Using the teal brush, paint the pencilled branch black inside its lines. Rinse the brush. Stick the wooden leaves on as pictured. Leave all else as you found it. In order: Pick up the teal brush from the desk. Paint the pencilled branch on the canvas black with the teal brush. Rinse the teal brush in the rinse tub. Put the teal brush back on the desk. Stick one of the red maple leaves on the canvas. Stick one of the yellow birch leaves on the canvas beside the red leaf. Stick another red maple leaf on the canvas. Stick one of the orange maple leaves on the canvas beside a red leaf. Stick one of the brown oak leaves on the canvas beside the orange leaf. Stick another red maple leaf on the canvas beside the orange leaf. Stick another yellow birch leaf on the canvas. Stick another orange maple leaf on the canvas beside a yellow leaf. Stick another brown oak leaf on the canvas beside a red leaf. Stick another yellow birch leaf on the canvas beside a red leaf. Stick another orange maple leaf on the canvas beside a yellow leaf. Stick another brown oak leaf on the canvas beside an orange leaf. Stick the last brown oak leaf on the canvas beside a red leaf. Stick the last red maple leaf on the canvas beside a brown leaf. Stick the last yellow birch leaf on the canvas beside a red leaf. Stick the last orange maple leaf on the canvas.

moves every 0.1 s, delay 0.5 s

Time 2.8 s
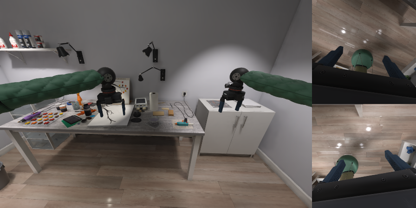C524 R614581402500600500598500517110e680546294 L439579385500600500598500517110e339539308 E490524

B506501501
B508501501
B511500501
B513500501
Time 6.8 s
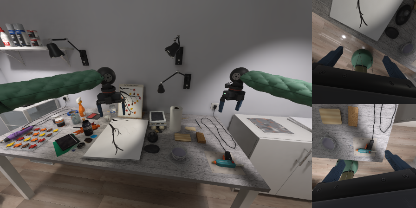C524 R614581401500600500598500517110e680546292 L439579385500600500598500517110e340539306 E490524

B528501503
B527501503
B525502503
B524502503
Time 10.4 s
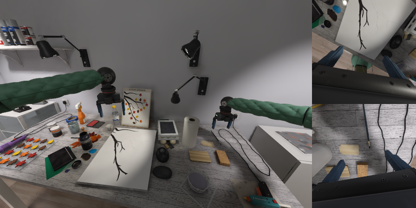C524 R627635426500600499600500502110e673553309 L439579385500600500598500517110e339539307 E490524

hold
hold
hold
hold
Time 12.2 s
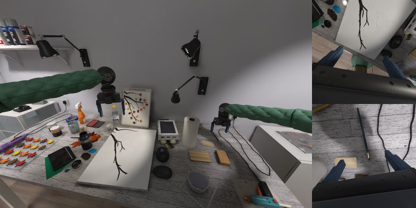C524 R631649433500600500600500498100e668556316 L439578385500600500598500517110e339539308 E490524

R501512500
R500511499
R499508499
R499504499
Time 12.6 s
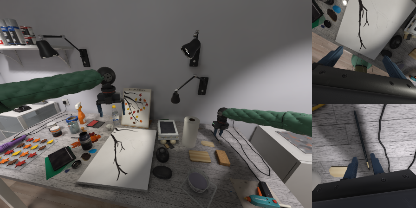C524 R633661437500600500600500498035e664560321 L439579385500600500598500517110e339539307 E490524

hold
R499499499500499500465
hold
hold
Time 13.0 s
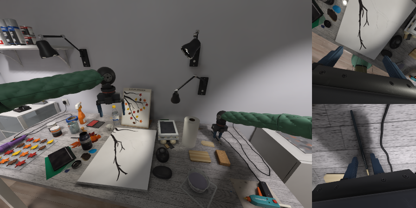C524 R633668438500600500600500498035e663563323 L439579385500600500598500517110e339539307 E490524

hold
hold
hold
hold
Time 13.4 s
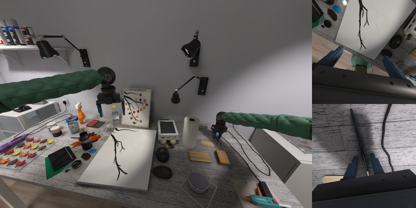C524 R633669438500600500600500499035e663563324 L439579385500600500598500517110e339539308 E490524

hold
R500487498 L506501498500501497460
R499473498 L513503498500503493460
R495459497501499500500e501488499 L517504498499504491460e503509506
R490451493501497500500e503485496 L518503498499504490460e505513508
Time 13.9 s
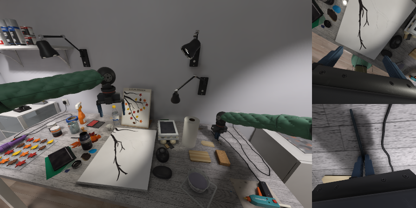C524 R633669438500600500600500499007e663563324 L439579385500600500598500517110e339539308 E490524

R482448488502495501500e506486492 L519504497499505489463e505520509
R474455484503492502500e506489491 L518505497500505490500
R469458481503490503500 L519504498500504490500
R467461480503490503500 L520504498499504489500
R466461479504490503500 L520504498499505489500
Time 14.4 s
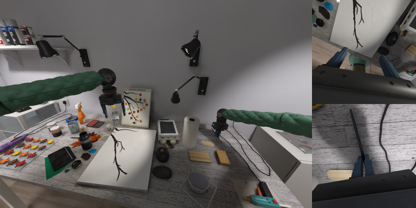C524 R633662437500600500600500499007e665560321 L443580384506600499599494514088e339541308 E490524

R465462479504489503500 L519505498499505490500
R466462479504489503500 L519504498499504490500
R465461479504489503500e501492497 L520504498500504489500e507517509
R465461478503489503500e500491499 L519504497500505489500
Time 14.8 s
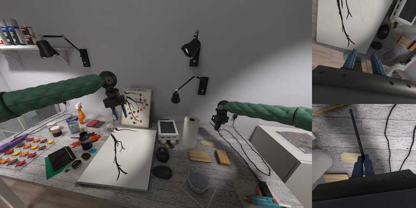C524 R622639431497600505599502511007e670554313 L452582384523597497597477507040e340548310 E490524

R465460478503489503500e500492499 L519503497499505489500
R465463479504490504500e498494502 L519504497499504490500
R463465478504489504500e498493502 L519503498500504490500
R460470476504488503500 L518503497499505490500
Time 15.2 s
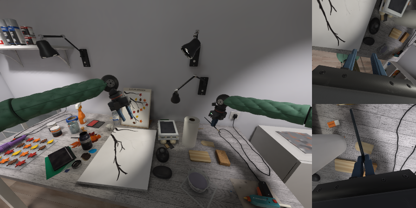C524 R608623423492599510596505527007e674552307 L461585384538592493593462501040e341555312 E490524

R458476474505487503500 L518504497499505489500
R455484473505486504500 L519503498499504489500
R453491471505485505500 L519503497499504490500
R453499471505485504500e494499511 L519503497500504490500
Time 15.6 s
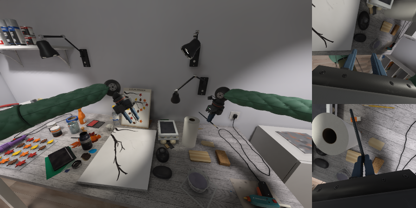C524 R592607414485598514590507543007e676549303 L470587383551585489585448495040e343563314 E490524

R453506471505485504500e493497512 L518503497500505489500
R454510471505486504500 L518503497499505489500
R454513472505486504500 L518503498499504490500e513523507
R455513472505486504500 L518502498499504490500e514521507
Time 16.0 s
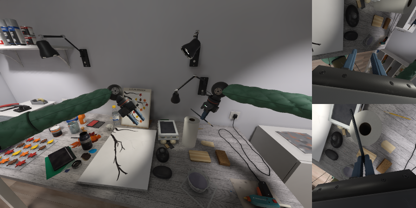C524 R574597403478596518580508560007e676547303 L479589383563576483576435490040e346571316 E490524

R454514470506486505500 L518503497499504490500e516525507
R455514472506486504500 L515502497500504491500e515524506
R458512473505487504500 L513501497500503492500e513519505
R465510477503489503500 L507500498500502495500
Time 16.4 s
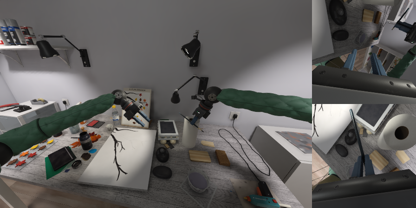C524 R554599391468593519564506577007e674547306 L487591382573565478563424486040e350581318 E490524

R476506484502492502500
R487502491502496501500
hold
hold
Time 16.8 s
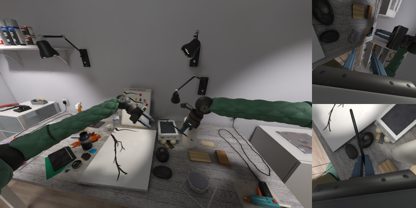C524 R534606379458589519546502589007e670547313 L495593381580553472551416484040e354590320 E490524

hold
hold
hold
L498498498
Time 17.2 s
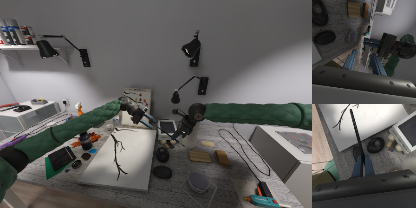C524 R523610372453587517534500594007e666548318 L498593381581550470547413483040e356593320 E490524

hold
hold
hold
L508504495
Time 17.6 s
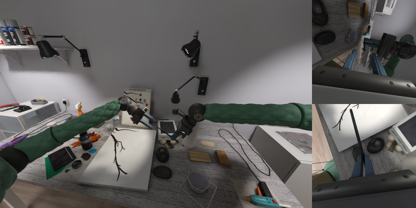C524 R523609372453587517534500594007e666548319 L497593381581550471547413483040e356593320 E490524

L518510492
L525514490
L527515489
L528517488e517510509
L527516489
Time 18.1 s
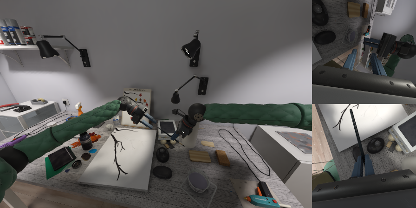C524 R523609372453587517534500594007e666548319 L497593381581550471547413483040e356593320 E490524

L524513490
L519511492
L511505495
hold
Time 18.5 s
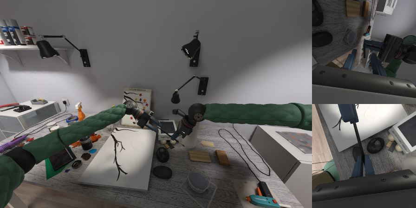C524 R523610372453587517534500594007e666548318 L507599377581550470547413483040e361596323 E490524

hold
L499499498500500500460
hold
L500499498
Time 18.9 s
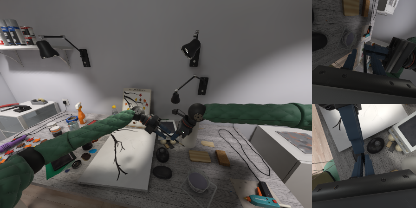C524 R523610372453587517534500594007e666548319 L518606373581550470547413483040e366600326 E490524

R499498499500500501500
hold
hold
R498497499500500500533
